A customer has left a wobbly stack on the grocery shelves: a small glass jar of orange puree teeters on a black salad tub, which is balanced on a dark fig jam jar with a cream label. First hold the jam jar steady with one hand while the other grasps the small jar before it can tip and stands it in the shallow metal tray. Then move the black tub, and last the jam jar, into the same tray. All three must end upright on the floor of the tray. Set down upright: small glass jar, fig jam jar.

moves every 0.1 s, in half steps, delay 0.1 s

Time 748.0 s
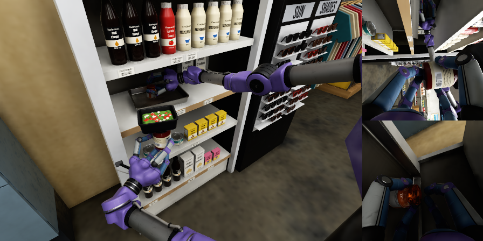C536 R450615500404524515503457590047t500451678i519500674m500518674r475505677 L478629384545486588432430524047t500556678i509500677m499490677r444498678

R502506499t500499500i501500500m500501500r498499500
Rt500497500i504500500m500504500r496499500
Rt500494500i508500501m500508501r492498501
Rt500480500i533500504m500533504r469495502
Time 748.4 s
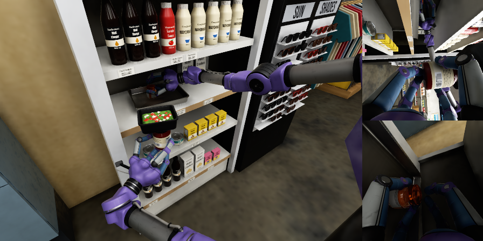C536 R450615500404524515503457590051t500449679i521500674m500519674r473506676 L478629384545486588432430524047t500556678i509500677m499490677r444498678

Rt500476499i535500504m500535504r462495501
Rt500484500i530500503m500531503r460494499
Rt500499500i516500501m500517501r485497500
Rt500509501r497498501
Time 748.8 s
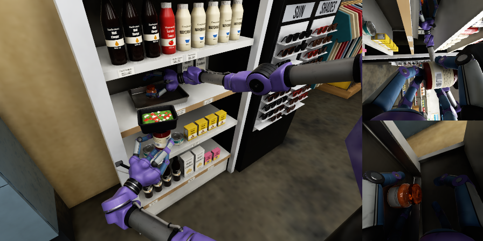C536 R450615500404524515503457590108t500427678i555500678m500554678r439502677 L478629384545486588432430524047t500556678i509500677m499490677r444498678

Rt500511501r500498502
Rt500509500
Rr498498501
hold
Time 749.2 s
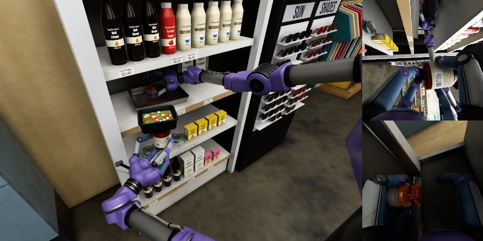C536 R451616500404525515503457590100t500439679i559500678m500559678r441501679 L478629384545486588432430524047t500556678i509500677m499490677r444498678

Rr498497501
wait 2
R516498497 Lr530514490
R532494495
R550488493
R559482489t500495500i507500500m500507500r493500499
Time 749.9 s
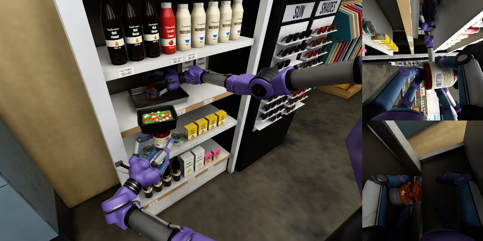C536 R454615500404525515503457590100t500440679i559500679m500559678r440499680 L478629384545486588432430524047t500556678i509500677m499490677r444498678

R565478474501498502500t500483500i519500500m500519500r483501499
R565472458502494501500t500471500i530500500m500530500r472502499
R550468431502490499500t500465500i535500500m500535500r467502500
R533466409504486499500t500477500
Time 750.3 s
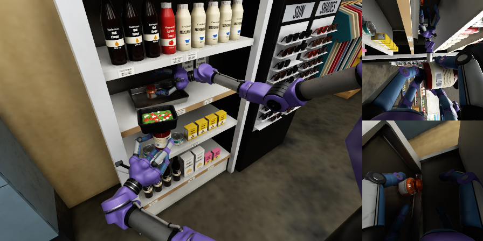C536 R468610493404526514501456590143t500418679i581500679m500581679r419499679 L478629384545486588432430524047t500556678i509500677m499490677r444498678

R524468397503484497500r487500499
R524470397503484497500t500497500
R528474398503482497500i501500500
R534476398505482496500
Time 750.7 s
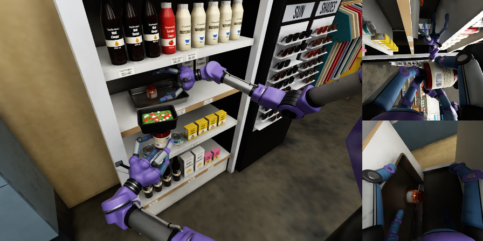C536 R473605474404527507493454589179t500401679i600500679m500600679r401500679 L478629384545486588432430524047t500556678i509500677m499490677r444498678

R537476399505484494500
R539476399503484495500
R539474401505482494500
R540472403505482494500
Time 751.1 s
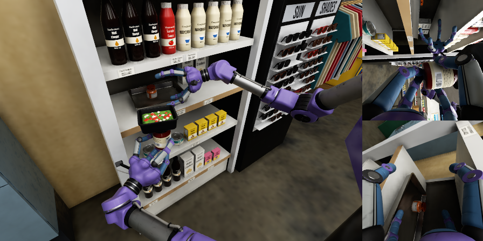C536 R481599450405531497481452585180t500400679i600500679m500600679r400500679 L478629384545486588432430524047t500556678i509500677m499490677r444498678

R538466403507482494500
R539462405508482491500
R535456406510482491500
R531452407510482493500
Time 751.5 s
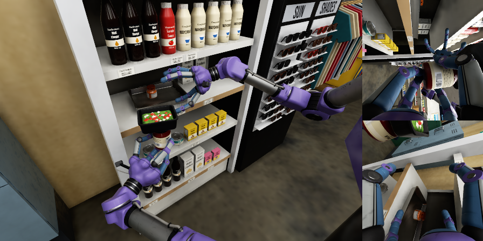C536 R489593432407536489471449581180t500400679i600500679m500600679r400500679 L478629384545486588432430524047t500556678i509500677m499490677r444498678

R525448407511482495500
R520446404513482494500
R509446403513482496500
R503450405512484498500
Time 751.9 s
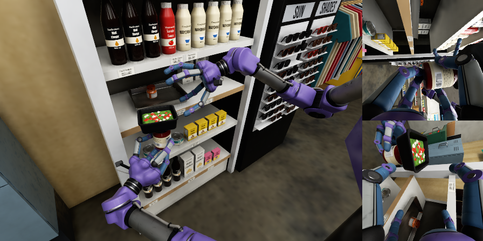C536 R495582410411542482459443571180t500400679i600500679m500600679r400500679 L478629384545486588432430524047t500556678i509500677m499490677r444498678

R497456413511486501500
R494466423509488502500
R492476438507490502500
R493484456505494503500
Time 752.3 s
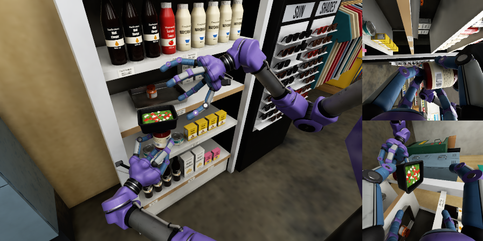C536 R494574392412542477453437562180t500400679i600500679m500600679r400500679 L478629384545486588432430524047t500556678i509500677m499490677r444498678

R498490478
hold
R499500498
hold
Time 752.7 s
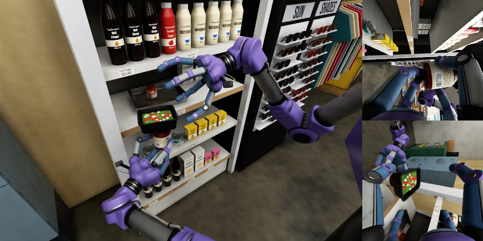C536 R494572388412542476453436560180t500400679i600500679m500600679r400500679 L478629384545486588432430524047t500556678i509500677m499490677r444498678

hold
R489506499
R476510497
R461516495
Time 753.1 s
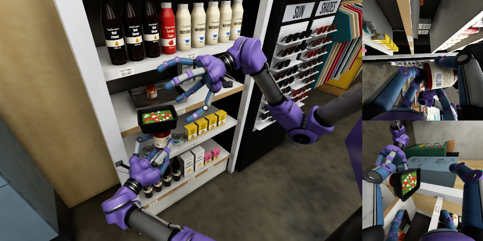C536 R493573388412542476453436560180t500400679i600500679m500600679r400500679 L478629384545486588432430524047t500556678i509500677m499490677r444498678

R452522493502502499500
R443526492500504500500
R438528489
R445526489500504500500
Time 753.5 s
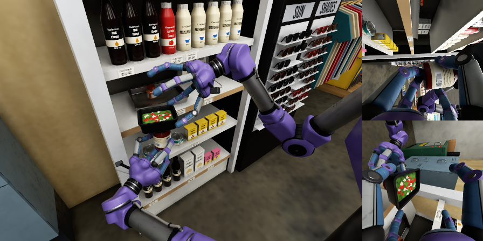C536 R481578386412542477453436561180t500400679i600500679m500600679r400500679 L478629384545486588432430524047t500556678i509500677m499490677r444498678

R453522491
R465516494
R474512495
R486506496
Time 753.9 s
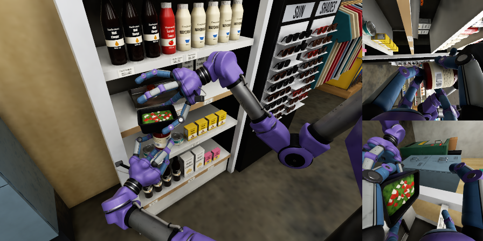C536 R473582385412542478454436561180t500400679i600500679m500600679r400500679 L478629384545486588432430524047t500556678i509500677m499490677r444498678

hold
R500500500t500500499
Rt500501499i494500500m500494500r507500500
Rt500501500i488500500m500488500r513500500
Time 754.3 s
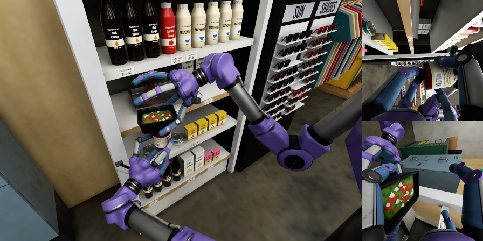C536 R471583384412542478454436561180t500400679i600500679m500600679r401500679 L478629384545486588432430524047t500556678i509500677m499490677r443499678

Ri488500500m500488500r512500500
Ri488500500m500488500r513500500
Ri488500500m500487500r513500500
Ri488500500m500487500r513500500
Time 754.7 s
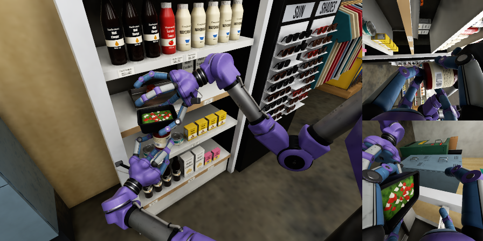C536 R471583384412542478454436562165t500401679i586500679m500585679r416500679 L478629384545486588432430524047t500556678i509500677m499490677r443499678

Ri488500500m500488500r513500500
Ri488500500m500488500r512500500
Ri488500500m500488500r499500500
Ri488500500m500488500
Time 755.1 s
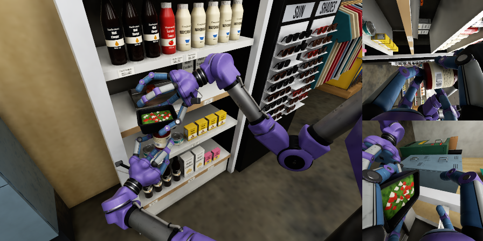C536 R471583384412542478454436562150t500401679i571500679m500571679r429500679 L478629384545486588432430524046t500556678i509500677m499490677r443499678

Rt500513500i497500500m500497500r505499500
Rt500522500i489500498m500489498r519500498
Rt500527500i481500496m500481496r530500496
Rt500521500i479500496m500479496r529499495
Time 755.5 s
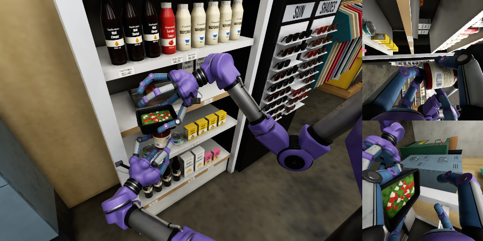C536 R471583384412542478454436561127t500413679i561500678m500560678r432503679 L478629384545486588432430524046t500556678i509500676m498490677r443499678

Rt500523499i481500496m500481496r529492494
Rt500523499r524485495
Rt500522499r520481496
Rr519479496
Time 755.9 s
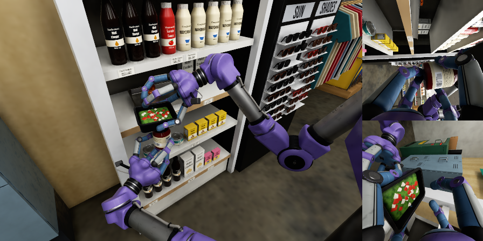C536 R471583384412542478454436561101t500418679i539500674m500538674r443513677 L478629384545486588433430524046t500556678i509500676m498490677r443499678

hold
Rr520478495
R500492500
R500478500r520477495
R502462506500502500500
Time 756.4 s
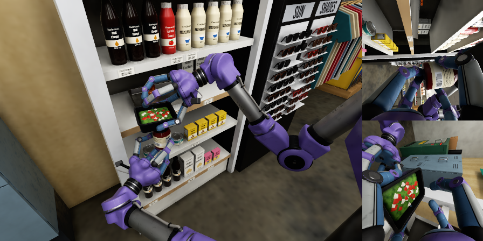C536 R471583384412542478454436562100t500418679i538500673m500537673r442512678 L478629384545486588433430524046t500556678i509500676m498490677r443499678

R502452514499506498500
R506464534498514499500
R509494558496526499500
R511524578496534499500
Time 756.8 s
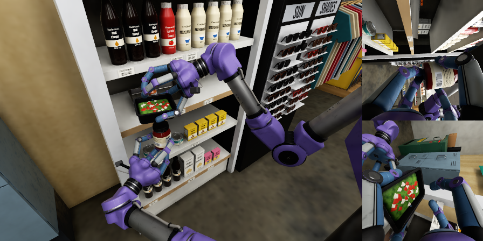C536 R471575387411542482457437564100t500418679i538500673m500537673r442512678 L478629384545486588432430524046t500556678i509500676m498490677r443499678

R511538586496536499500
R514542588496538499500
R516544589496538501500
R516542589496540501500r519476495
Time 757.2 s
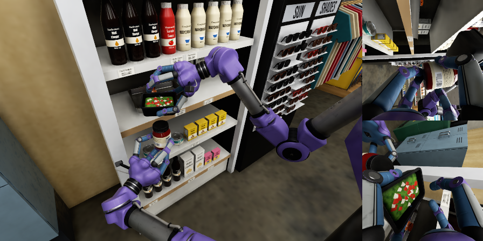C536 R473581406410543503474440575100t500418679i538500673m500537673r442512678 L478629384545486588433430524046t500556678i509500676m498490677r443499678

R517540591496540501500
R518534589498540501500
R520532588498540501500
R519528586498540501500
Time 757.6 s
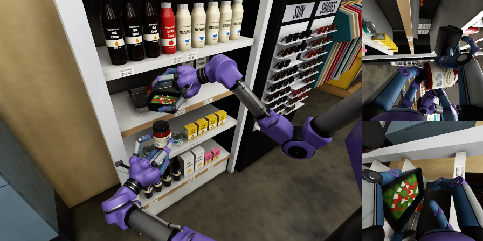C536 R477589425413543526495442581100t500418679i538500673m500537673r442511678 L478629384545486588433430524046t500556678i509500676m498490677r443499678

R521524585498540501500
R521522584499540502500
R523522583499538502500
R523526583498538501500
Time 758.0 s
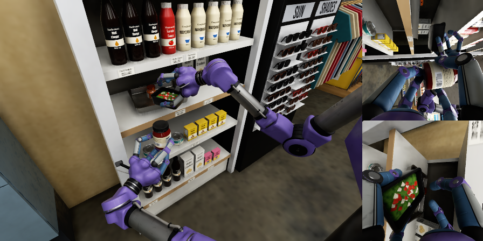C536 R481595444423543548519444581100t500418679i538500673m500537673r442511678 L478629384545486588433430524046t500556678i509500676m498490677r443499678

R521530584498540501500
R516530583499540502500
R511522586499540502500
R503516593499540502500
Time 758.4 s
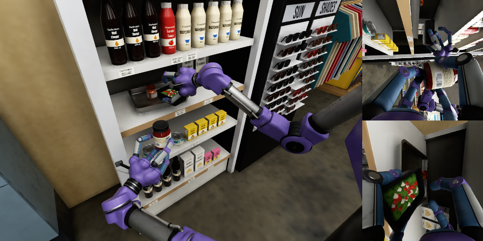C536 R485600462438543566540446574100t500418679i538500673m500537673r442511678 L478629384545486588433430524046t500556678i509500676m498490677r443499678

R491508595499538502500
R482506587499534502500
R477506576499530502500
R473508558499524502500
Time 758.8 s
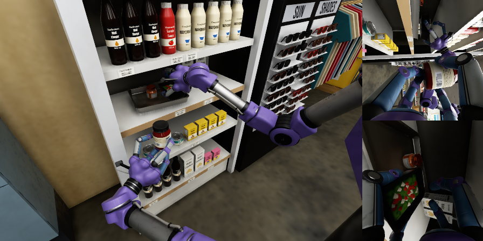C536 R484603484458543580561448560100t500418679i538500673m500537673r442511678 L478629384545486588433430524046t500556678i509500676m498490677r443499678

R477508542501518502500
R485506525500512500500
R493504511
hold
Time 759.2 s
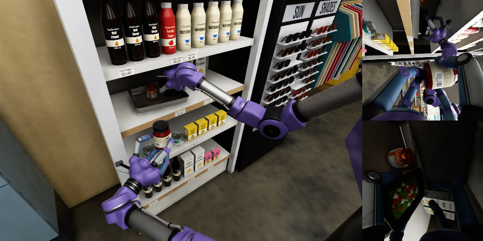C536 R481605492467543584568449553100t500418679i538500673m500537673r442511678 L478629384545486588432430524046t500556678i509500676m498490677r443499678

hold
Rt501521499r519477496
R499500498
R500512500499502502500
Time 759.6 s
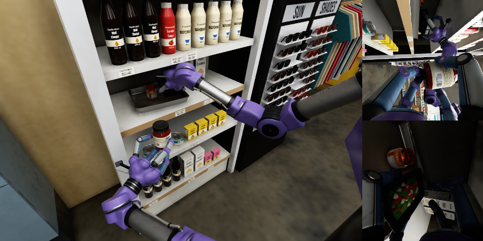C536 R480605492467543584568449552100t500418679i538500673m500537673r441511678 L478629384545486588432430524046t500556678i509500676m498490677r443499678

R501526502497502505500
R501540502498502507500
R502542499498502507500
R501536498
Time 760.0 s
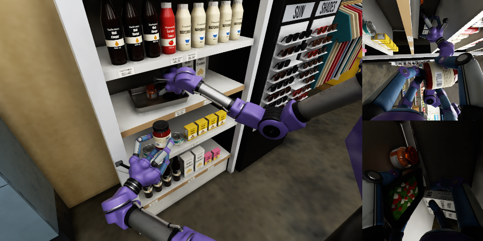C536 R480612493467543584571452552100t500418679i538500673m500537673r440511679 L478629384545486588433430524046t500556678i509500676m498490677r443499678

R500526500
hold
R502510499t501516499r515486496
Rt500505500r504496499
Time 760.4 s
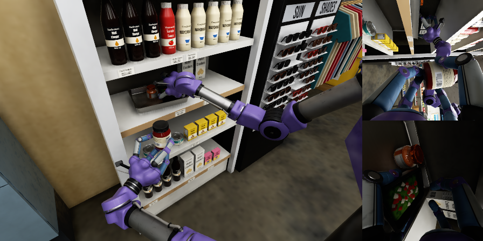C536 R480615493467543584571453552100t500417679i538500673m500537673r442511679 L478629384545486588433430524046t500556678i509500676m498490677r443499678

R501506498501502502500t500499500i501500500m500501500r498500500
R501504498t500497500i503500500m500503500r495499500
Rt500495500i506500500m500506500r493498500
Rt500487500i532500504m500532504r473495499
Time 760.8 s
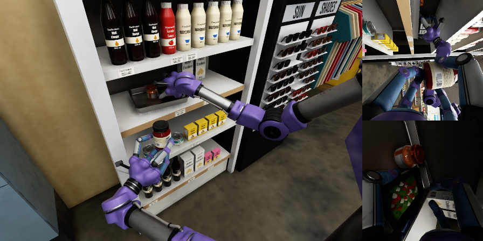C536 R480615493467543584571453552106t500414678i540500673m500540673r440513678 L478629384545486588433430524046t500556678i509500676m498490677r443499678

Rt500480500i546500506m500546506r461494499
Rt500488500i541500504m500542504r460486496
Rt500498500i525500501m500526501r470487495
Rt500507500r477487494
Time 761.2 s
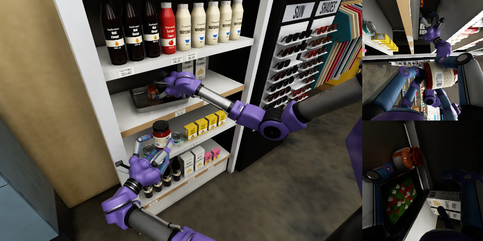C536 R480615493467543584571453552166t500397679i583500679m500582679r412508679 L478629384545486588433430524046t500556678i509500676m498490677r443499678

Rt500510500i504500500r479489495
Rt500509500i502500500m500502500r479488495
Rt500506500r480488496
Rr480487496
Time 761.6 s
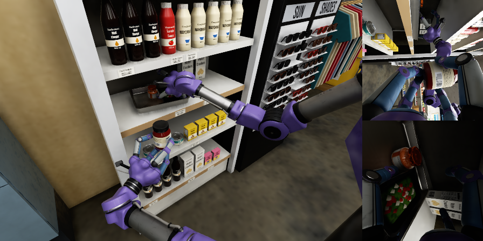C536 R481614493468542585571452551161t500408679i589500679m500589679r410504678 L478629384545486588433430524046t500556678i509500676m498490677r443499678

Rr480486495
Rr481486495
hold
Rr481486495
R502510493t500494500i507500500m500507500r474486494
R505496488r473486493
R508484485
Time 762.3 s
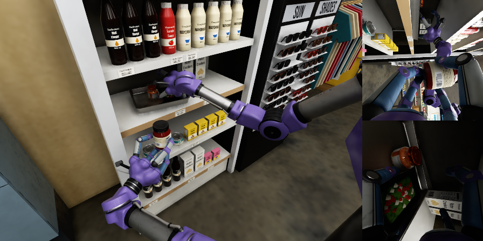C536 R481613493468542585570451551162t500409679i590500679m500590679r409500679 L478629384545486588433430524046t500556678i509500676m498490677r443499678

R510478485t500499500r477490493
R511470482
R511462480r489495496
R512462471503496497500r499498499
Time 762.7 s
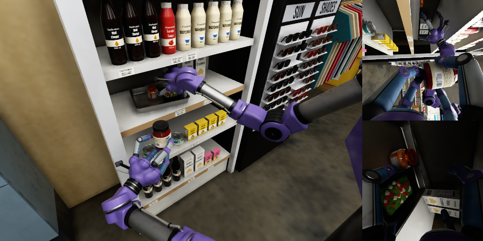C536 R483607489467543584571452552172t500404679i596500679m500596679r385488674 L478629384545486588432430524046t500556678i509500676m498490677r443499678

R514470454512490492500r512506504
R513484440521484487500r518510506
R512500434525480484500r517511505
R510510436526478482500r511507503
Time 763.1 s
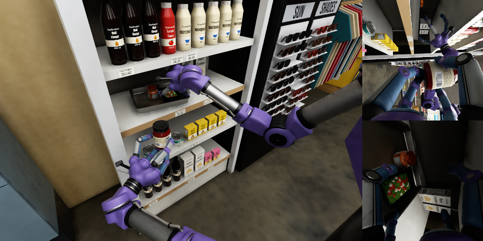C536 R485601481463538585565445552172t500404679i596500679m500596679r393493676 L478629384545486588433430524046t500556678i509500676m498490677r443499678

R508514437526476484500r505504501
R505512438523474485500t500508500i489500500m500489500r511502500
R501508441518472484500t500510500r512501500
R499500448514468485500t500509500i489500500m500489500r512500500
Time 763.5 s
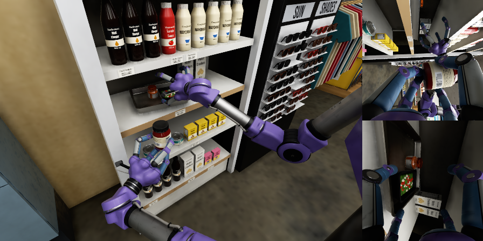C536 R486603467453528584548429551169t500406679i594500679m500594679r405500679 L478629384545486588433430524046t500556678i509500676m498490677r443499678

R497496455509466489500t500506500i489500500m500489500r512500500
R495490462503464491500t500505500i489500500m500488500r512500500
R492488465497462490500t500505500i491500500m500495500r505500500
R491490469493462492500t500507500i496500500m500495500r505500500
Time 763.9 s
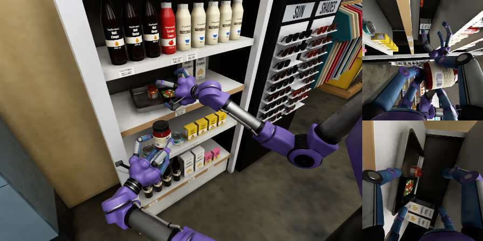C536 R485602457437527573529421554143t500416679i579500679m500579679r421500679 L478629384545486588433430524046t500556678i509500676m498490677r443499678

R489496470494460493500t500508500i498500500
R488502468493460496500t500500501i494500500m500492500r508500500
R490504465493460496500t500501500i499500500m500498500r501500500
R489506464493460498500t500503500i497500500m500497500r503500500
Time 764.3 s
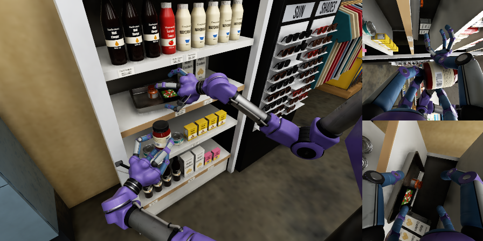C536 R482602448420534550507423563130t500423679i573500679m500572679r428500679 L478629384545486588433430524046t500556678i509500676m498490677r443499678

R491506463491460498500t500511499i491500499m500491499r510500499
R493504462491460498500t500501500i499500500m500499500r501500500
R494502460491460498500t500499500i503500500m500504500r496500500
R494498458494460500500
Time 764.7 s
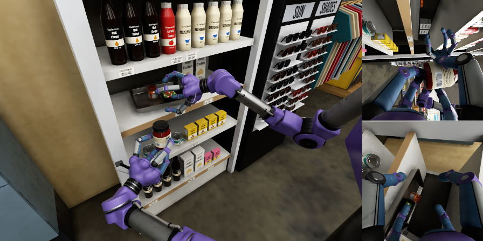C536 R480603439410537525488426566120t500428679i568500679m500568679r433500679 L478629384545486588433430524046t500556678i509500676m498490677r443499678

R496494457494458500500
R498492457492458500500
R500490456491460498500
R500488456492460500500
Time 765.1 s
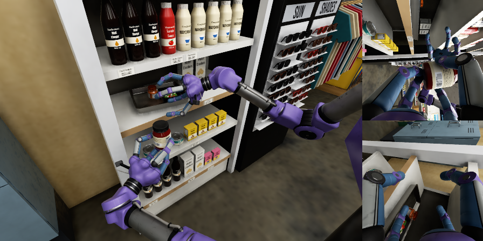C536 R479602430407537501472428564128t500426679i573500679m500574679r426500679 L478629384545486588433430524046t500556678i509500676m498490677r443499678

R501488456494460500500
R504488457494460502500
R506488457492460502500
R506490457492460502500
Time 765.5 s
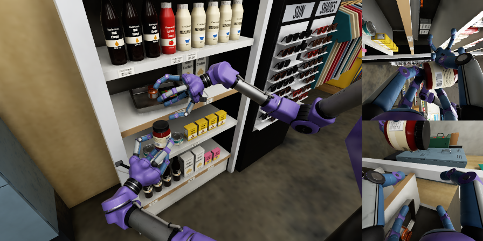C536 R480600420410536474456431557128t500426679i573500679m500574679r426500679 L478629384545486588433430524046t500556678i509500676m498490677r443499678

R506490458494460502500
R506490458494460502500
R508490458492460502500
R511492459493460504500
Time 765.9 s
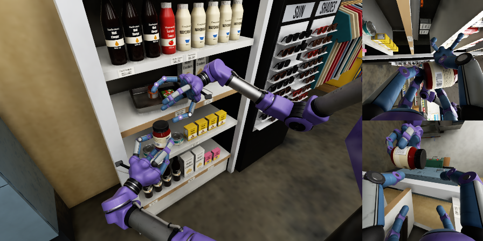C536 R481598410420533449443432546128t500426679i573500679m500574679r426500679 L478629384545486588433430524046t500556678i509500676m498490677r443499678

R513492459493460504500
R511492461493462504500
R511492466493466504500
R510496472495472504500
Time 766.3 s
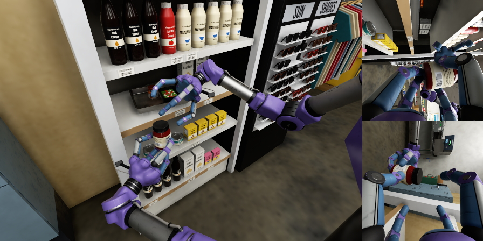C536 R485596400438527426434432531128t500426679i573500679m500574679r426500679 L478629384545486588432430524046t500556678i509500676m498490677r443499678

R508498479496478501500
R504498486498486501500
hold
hold
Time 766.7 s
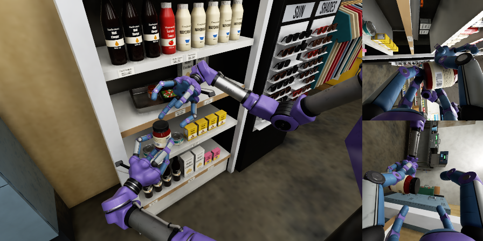C536 R486595396448524418431431524128t500426679i573500679m500574679r426500679 L478629384545486588432430524046t500556678i509500676m498490677r443499678

hold
hold
R493502492
R486504481
R477506471
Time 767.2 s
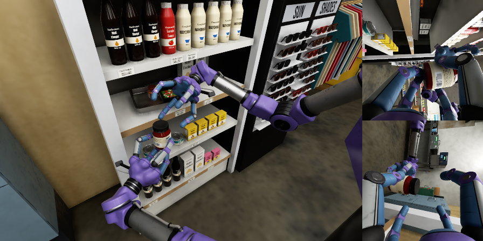C536 R486595395448524418431431523128t500426679i573500679m500574679r426500679 L478629384545486588433430524046t500556678i509500676m498490677r443499678

R471508467
R471512465
R475512466
R481508470
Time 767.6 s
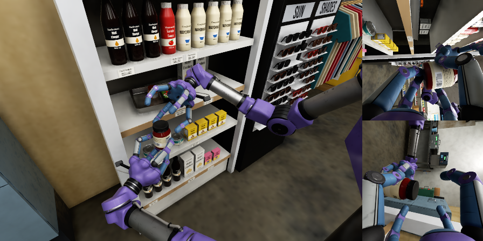C536 R481597388448524418431431523128t500426679i573500679m500574679r426500679 L478629384545486588432430524046t500556678i509500676m498490677r443499678

R487506477
R492504488
hold
hold
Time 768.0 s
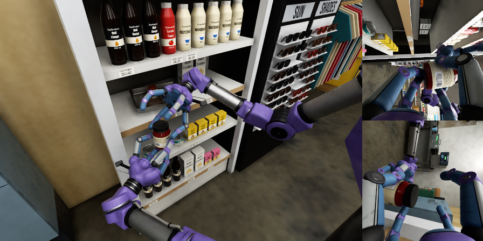C536 R477598384448524418431431523128t500426679i573500679m500574679r426500679 L478629384545486588433430524046t500556678i509500676m498490677r443499678

Rt500506500i494500500m500494500r506500500
Rt500512500i488500500m500488500r512500500
Rt500512500i488500500m500488500r512500500
Rt500512500i488500500m500488500r512500500
